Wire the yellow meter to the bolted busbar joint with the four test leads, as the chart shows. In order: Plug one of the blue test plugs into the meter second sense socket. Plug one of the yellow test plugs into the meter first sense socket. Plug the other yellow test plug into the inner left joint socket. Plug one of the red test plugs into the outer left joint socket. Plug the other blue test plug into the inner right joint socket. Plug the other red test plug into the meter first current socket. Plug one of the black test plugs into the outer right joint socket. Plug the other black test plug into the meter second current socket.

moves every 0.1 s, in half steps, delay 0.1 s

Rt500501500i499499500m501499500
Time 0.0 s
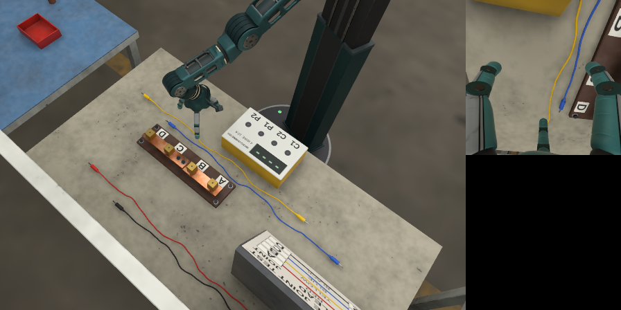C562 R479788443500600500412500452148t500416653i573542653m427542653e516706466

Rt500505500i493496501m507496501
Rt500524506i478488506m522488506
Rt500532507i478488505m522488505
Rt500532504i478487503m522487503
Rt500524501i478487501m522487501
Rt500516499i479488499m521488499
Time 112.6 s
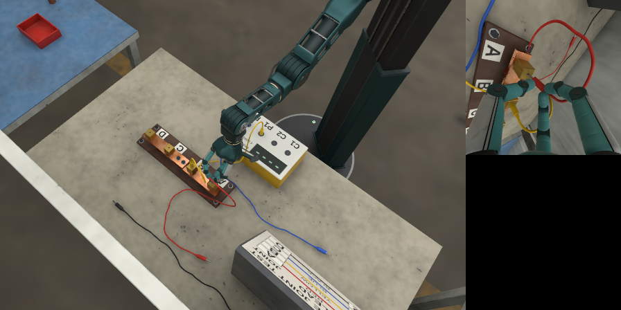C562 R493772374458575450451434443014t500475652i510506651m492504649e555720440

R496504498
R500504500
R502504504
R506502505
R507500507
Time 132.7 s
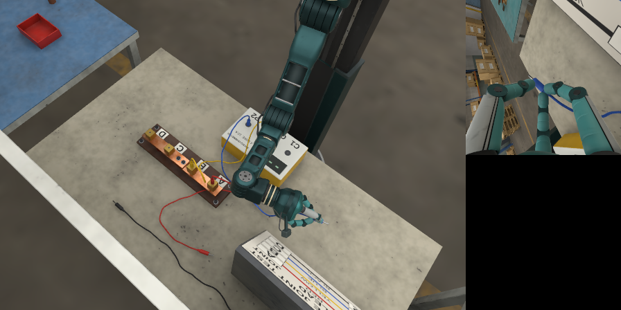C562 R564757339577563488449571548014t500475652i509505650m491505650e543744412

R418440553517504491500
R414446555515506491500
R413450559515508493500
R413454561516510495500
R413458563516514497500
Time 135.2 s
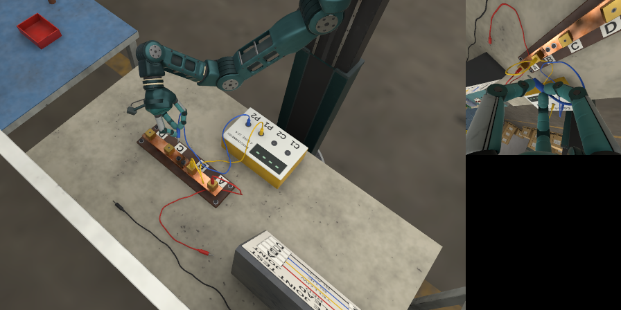C562 R462753408534592480531509595014t500475652i509505650m491505650e505733447

R467542513538496517500
R473536510536492517500
R479532508536490517500
R484526503535486515500
R490524499535484513500
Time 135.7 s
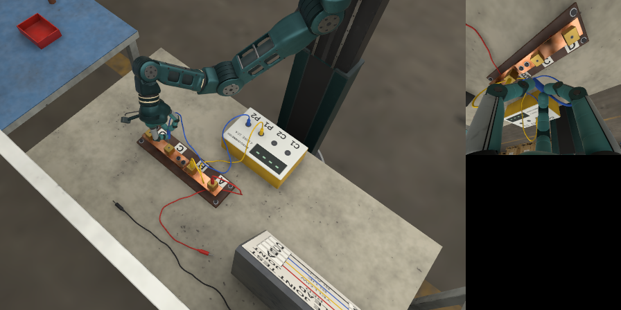C562 R455762412521597513524482595014t500475652i509505650m491505650e505731439

R492518497535482511500
R496514494535480511500
R497508490533478509500
R499506488533476509500
R501504486531478508500
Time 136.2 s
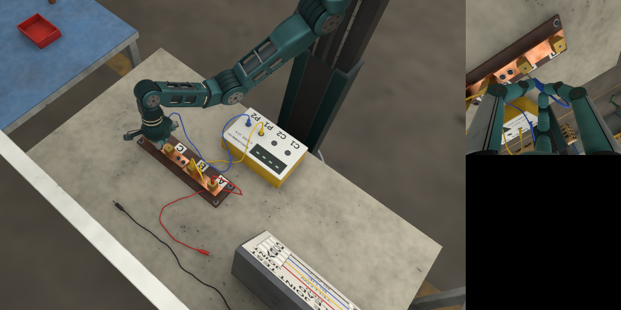C562 R453766411507589544510455589014t500475652i509505650m491505650e507728428

R505504484529478506500
R507502483527480506500
R507504483522482504500
R505508486518484503500
R503512490512488503500
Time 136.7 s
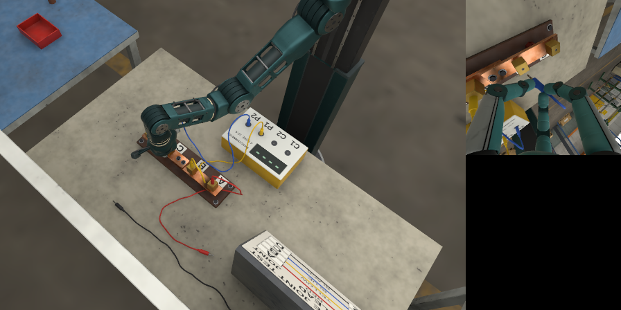C562 R454767407494578563498437578014t500475652i509505650m491505650e510727420

R503510494
R502504498502498500500
R500500500
hold
hold
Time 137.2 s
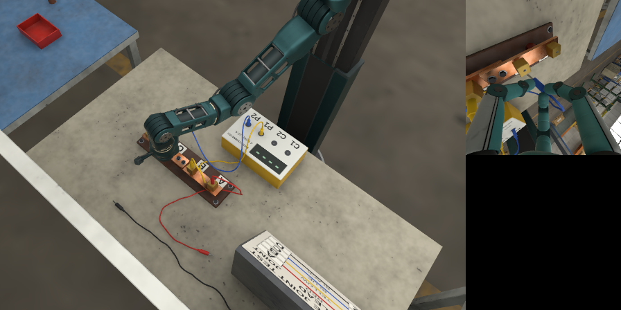C562 R454768407492576565496435576014t500475652i509505650m491505650e511727419

hold
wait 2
R500510500
R500520500
R500522500
R500514500
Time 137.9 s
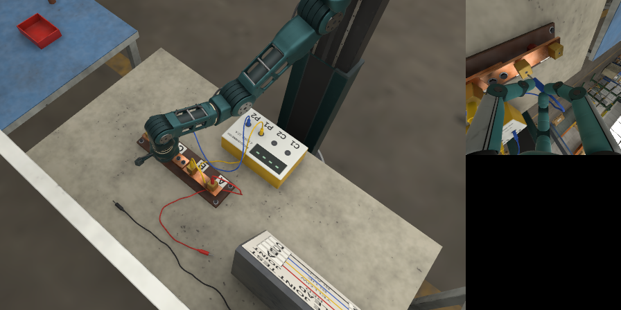C562 R454771407492576565496435576014t500475652i509505650m491505650e512728419

R500510502
R502506504
R502504504
R502504504
R500506500
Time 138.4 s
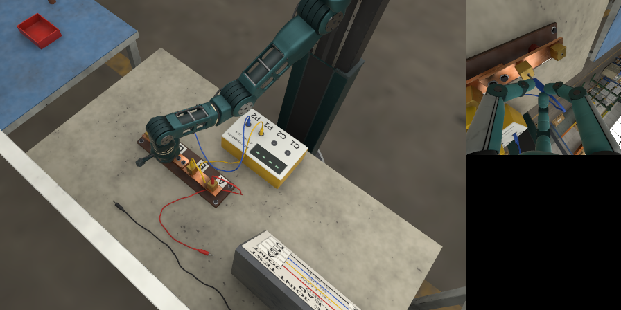C562 R455773407492576565496435576014t500475652i509505650m491505650e512729420

R500506498
R500502494
R501500492
R501500490
R501502490
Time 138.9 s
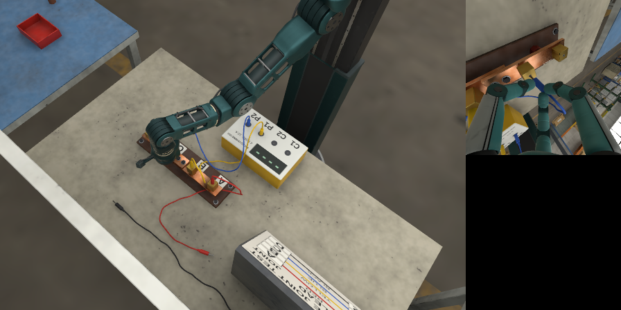C562 R455773406492576565496435576014t500475652i509505650m491505650e512728419

R501504490
R499504492
hold
hold
R500502500
